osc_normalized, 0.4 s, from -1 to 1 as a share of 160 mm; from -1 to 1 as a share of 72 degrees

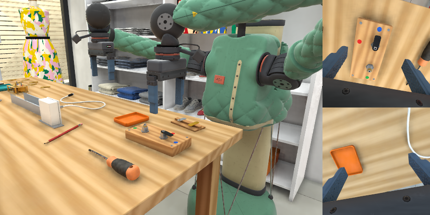R 723 -195 167, 0 0 -100, 0 -100 0, 110. L 744 170 131, 0 0 -100, 99 11 0, 98. Camera 1182 605 308, -66 -69 -29, -72 69 0

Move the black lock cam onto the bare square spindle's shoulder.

[0.003, -0.002, -0.003, 0.000, 0.000, 0.000, -1.00, 0.008, -0.042, 0.125, 0.002, 0.000, 0.000, -1.00]
